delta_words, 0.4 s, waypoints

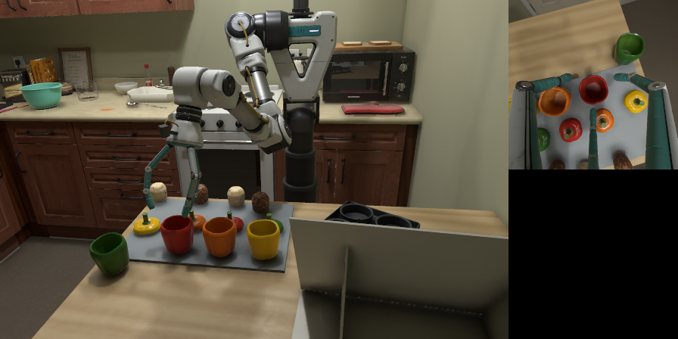R -202 423 756, -19 91 -38, -58 21 78, 93, tips 0 -53 200, 46 27 200, -46 26 200. Base. Camera 544, -2 40 91, 100 4 0

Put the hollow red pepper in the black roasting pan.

R down 31 tipright 1 open 1t500500500i501500500m499500500 B500500500
